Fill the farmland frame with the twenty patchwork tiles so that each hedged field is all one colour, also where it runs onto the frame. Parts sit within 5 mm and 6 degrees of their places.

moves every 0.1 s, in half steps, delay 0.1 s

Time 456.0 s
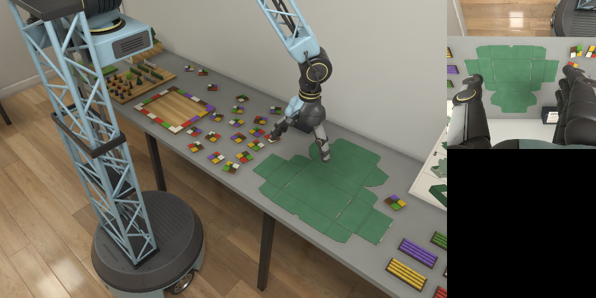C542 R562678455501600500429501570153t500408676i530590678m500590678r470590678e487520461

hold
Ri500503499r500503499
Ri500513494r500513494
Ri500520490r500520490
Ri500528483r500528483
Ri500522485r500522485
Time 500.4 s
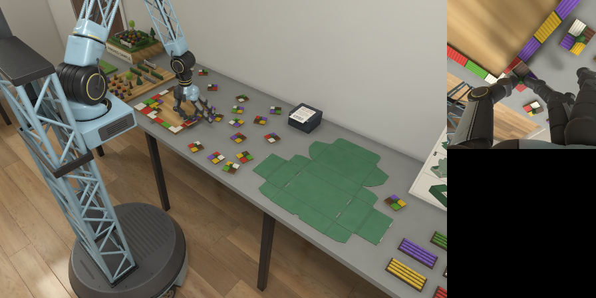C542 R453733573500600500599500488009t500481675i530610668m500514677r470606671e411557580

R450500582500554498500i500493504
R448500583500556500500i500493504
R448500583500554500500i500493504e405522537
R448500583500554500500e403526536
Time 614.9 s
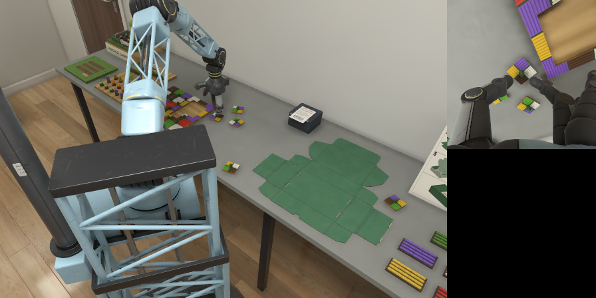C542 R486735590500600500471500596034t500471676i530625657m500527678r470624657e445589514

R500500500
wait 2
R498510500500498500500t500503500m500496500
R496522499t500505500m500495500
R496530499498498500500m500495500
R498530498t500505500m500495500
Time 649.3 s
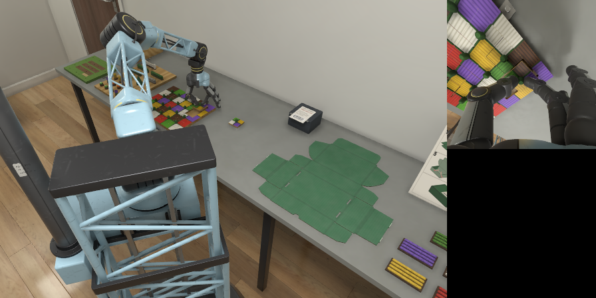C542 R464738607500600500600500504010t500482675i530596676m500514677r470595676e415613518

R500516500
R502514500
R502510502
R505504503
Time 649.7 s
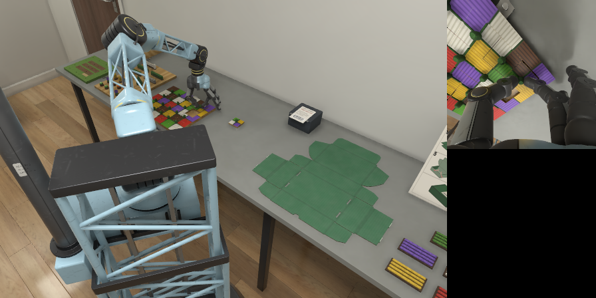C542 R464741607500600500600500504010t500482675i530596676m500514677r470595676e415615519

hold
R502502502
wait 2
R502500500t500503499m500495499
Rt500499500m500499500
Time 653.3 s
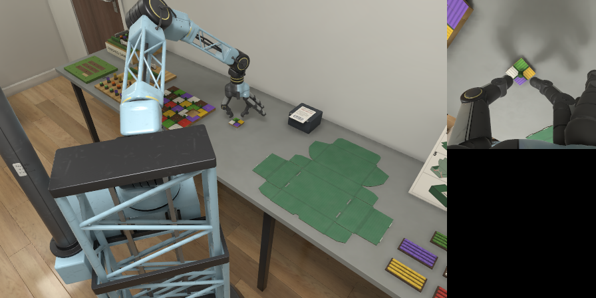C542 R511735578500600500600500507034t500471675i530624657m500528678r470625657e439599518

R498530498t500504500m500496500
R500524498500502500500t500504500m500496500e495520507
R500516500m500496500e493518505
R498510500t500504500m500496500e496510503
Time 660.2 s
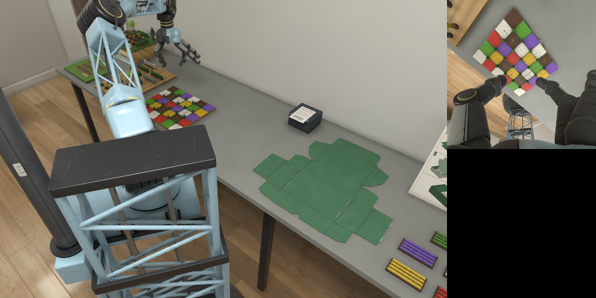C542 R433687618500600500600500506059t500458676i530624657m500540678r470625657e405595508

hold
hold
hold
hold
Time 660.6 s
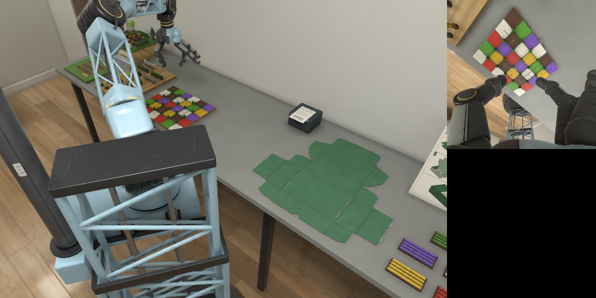C542 R433687618500600500600500506059t500458676i530624657m500540678r470625657e405595508

hold
hold
hold
hold
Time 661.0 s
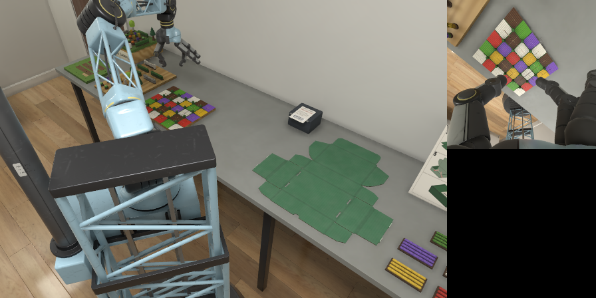C542 R433687618500600500600500506059t500458676i530624657m500540678r470625657e405595508

done
